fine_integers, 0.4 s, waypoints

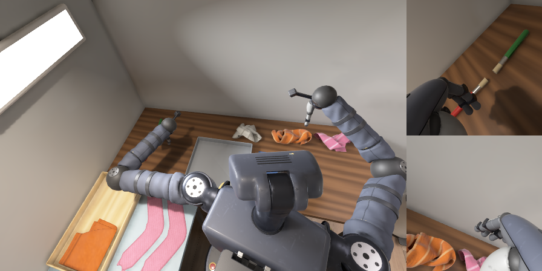R 600 -36 274, 0 0 -100, 100 0 0, 96, tips 15 -12 123, 21 106 124, 4 106 125, -13 107 122, -28 104 102. L 311 626 96, 0 0 -100, 3 -100 0, 43, tips 15 -18 125, 23 -76 126, 7 -76 126, -10 -41 66, -21 -39 59. Base. Camera -122 11 972, 49 38 -78, 46 -88 -14
60031,-3560,27422,-22218,-22208,13,9600,1494,-1203,12306,2111,10564,12424,395,10632,12533,-1255,10667,12163,-2815,10435,10223,31054,62568,9638,31394,395,-42,4332,1467,-1772,12481,2338,-7572,12560,657,-7637,12556,-986,-4054,6649,-2112,-3950,5947,0,0,0

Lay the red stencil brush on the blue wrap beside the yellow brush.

60033,-3566,27412,-22218,-22207,14,9600,1492,-1200,12307,2113,10562,12425,393,10631,12533,-1256,10666,12164,-2816,10434,10224,25541,72880,6354,31169,3752,-41,4364,1477,-1752,12482,2335,-7580,12558,582,-7656,12553,-988,-4054,6648,-2089,-3951,5961,0,0,2
